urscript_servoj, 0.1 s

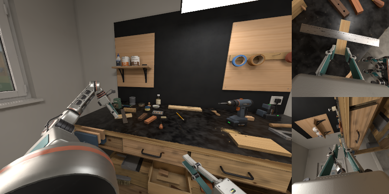R joints 79 5 -76 98 -131 15 -88, 514 299 26, 10 100 0, 0 0 -100, 20. L joints -43 71 107 72 -140 137 82, 337 839 74, 48 -10 -87, -20 -98 1, 37. Torso joints 142. Camera 202 82 372, 46 86 -20, 88 -47 0
servoj([1.3792, 0.0860, -1.3329, 1.7162, -2.2825, 0.2690, -1.5323]) # right
rq_move(220) # right
servoj([-0.7566, 1.2379, 1.8638, 1.2553, -2.4455, 2.3860, 1.4368]) # left
rq_move(190) # left
set_torso([0.142])

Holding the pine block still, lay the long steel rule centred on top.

servoj([-0.7618, 1.2256, 1.8547, 1.1761, -2.4554, 2.3438, 1.4024]) # left
rq_move(254) # left
